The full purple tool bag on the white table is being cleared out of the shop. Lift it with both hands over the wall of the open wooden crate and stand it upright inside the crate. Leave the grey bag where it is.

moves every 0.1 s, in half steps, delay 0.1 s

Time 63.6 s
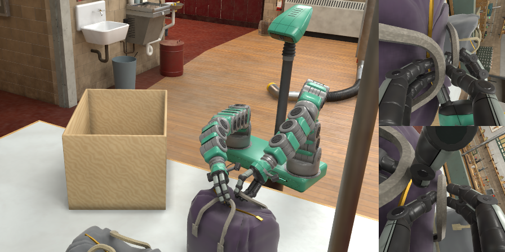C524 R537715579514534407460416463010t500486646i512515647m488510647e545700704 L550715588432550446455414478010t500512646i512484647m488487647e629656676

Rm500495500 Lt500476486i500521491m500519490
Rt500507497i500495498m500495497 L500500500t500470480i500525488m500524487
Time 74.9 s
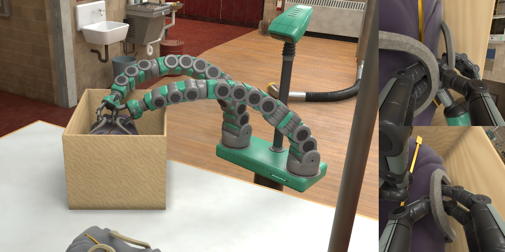C524 R404715738468546417420440497000t500493643i512502642m488494640e482669823 L419712738412547499453412511000t500496639i512494645m488496645e543673745

Rt500496500i500503500m500504500 Lt500502499i500497500m500496500
Rt500497500i500504500m500505501 Lt500503499i500497500m500496500
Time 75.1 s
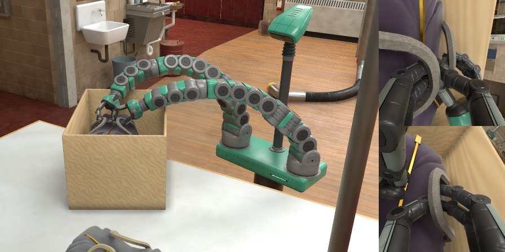C524 R404714739469546417420440497000t500489643i512503643m488495639e482669823 L419712738412548499452413512000t500498639i512492646m488494646e543673744

R506500499t500495500i500505501m500506502 L503500499t500504499i500496500m500495500
R507500500t500487501i500512502m500521505 L506500499t500516504i500490501m500489502
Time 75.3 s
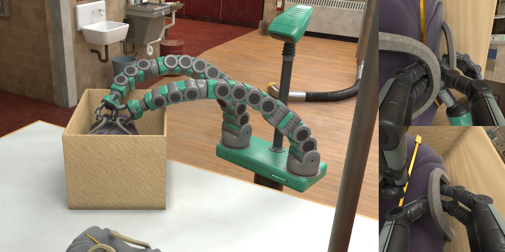C524 R404714739469547417420440496000t500487643i512506643m488498640e482669823 L419712738412548499452413512000t500500638i512490646m488491646e544673744

R509500501t500482502i500519503m500527506 L507500500t500527506i500485501m500484502
R510498504t500481502i500522503m500529505 L511500502t500531506i500481501m500481501
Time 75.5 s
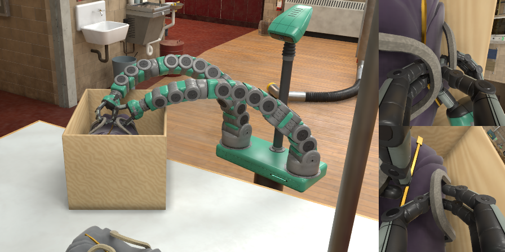C524 R405714739469547417420440496018t500478644i512514644m488512644e482668823 L420712737412548499452413511012t500513642i512483646m488484647e544672744

R512494507t500488501m500520503 L514498504t500521503m500485500
R512488510t500495500 L519494503t500509501
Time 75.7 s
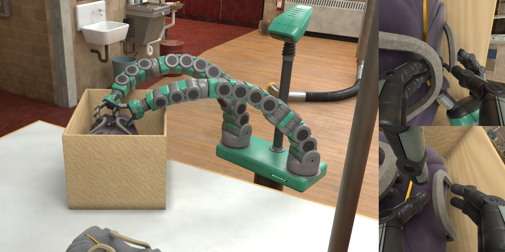C524 R406714739469547417420440496038t500469645i512524646m488524646e483668823 L421712738412548499452413511036t500528645i512474647m488475647e545672744

R513480513t500499500i500504500 L525492502
R513470517i500502500 L528486501
